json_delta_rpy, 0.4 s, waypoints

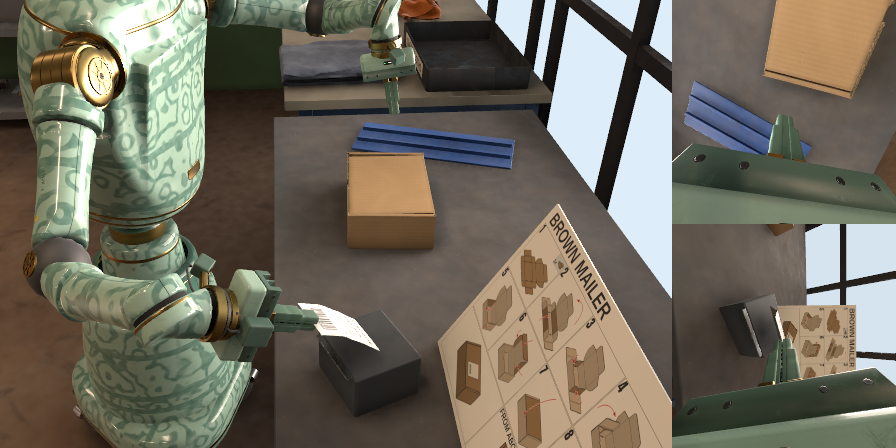R 535 -498 160, 69 58 -43, 32 29 90, 0. L 539 212 160, 18 -6 -98, -96 -23 -17, 0. Base. Camera 736 -1193 794, -19 81 -55, 97 23 0

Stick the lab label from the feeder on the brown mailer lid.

{"right": {"position": {"x": 6.5, "y": 104.2, "z": 0.0}, "rotation": {"roll": 1.5, "pitch": -1.8, "yaw": -7.0}}, "left": {"position": {"x": 23.0, "y": -19.3, "z": 0.0}, "rotation": {"roll": 0.1, "pitch": 0.1, "yaw": -0.3}}, "base": {"forward": 0.1, "left": 0.0, "turn_left": 0.0}}
